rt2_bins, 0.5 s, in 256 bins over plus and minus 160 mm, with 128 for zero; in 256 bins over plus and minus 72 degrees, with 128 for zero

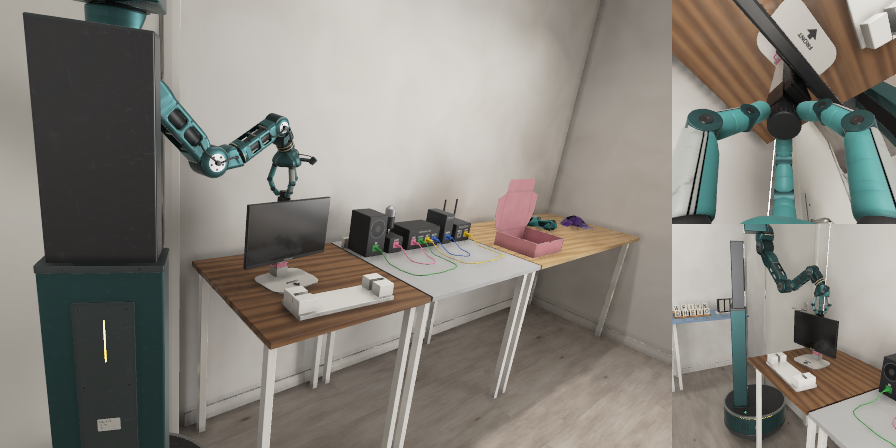R 380 -454 1103, 1 -1 -100, -71 70 -1, 31, tips 0 -24 152, 20 12 152, -21 12 152. Base. Camera -1034 -208 1408, 92 -29 -27, -27 -96 11

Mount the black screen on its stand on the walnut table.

0 128 128 128 128 128 208 190 128 125 128 130 130 128 126 130 128 128 128 128
